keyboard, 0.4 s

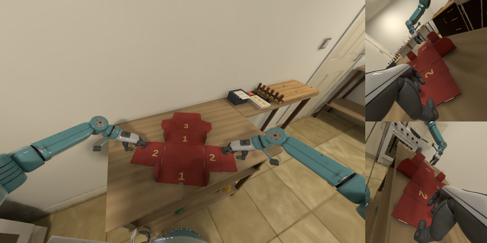R 247 554 323, -11 99 3, -95 -11 30, 26, tips 16 19 106, 16 75 107, 6 44 75. L -238 554 365, 11 99 1, -99 11 -13, 26, tips 16 -18 107, 16 -75 108, 6 -44 74. Base. Camera 583, 0 69 72, 100 0 0

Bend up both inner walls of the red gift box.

R> d8 f10 w5 q2 L> a7 f9 w6 e2
